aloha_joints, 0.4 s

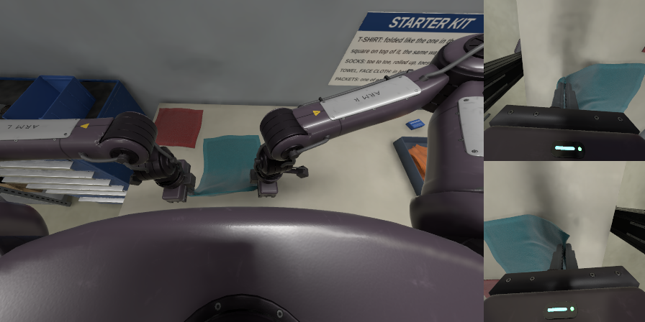R joints 97 27 -108 133 -72 -6 102, 285 -63 190, 0 5 -100, -100 -3 0, 5. L joints 93 59 -106 145 -76 -11 85, 271 171 193, 0 -9 -100, 100 3 0, 3. Torso joints 842. Base. Head 0 63. Camera 118 1 713, 45 0 -89, 0 -100 0
[1.615, 1.038, -1.856, 2.522, -1.321, -0.184, 1.476, 0.03, 1.688, 0.476, -1.883, 2.323, -1.264, -0.112, 1.786, 0.04, 0.842, 0.000, 0.000, 0.000, -0.001, 1.100]

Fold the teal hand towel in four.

[1.612, 1.032, -1.856, 2.520, -1.320, -0.187, 1.479, 0.01, 1.687, 0.476, -1.883, 2.322, -1.263, -0.111, 1.784, 0.02, 0.843, 0.000, 0.000, 0.000, 0.001, 1.099]
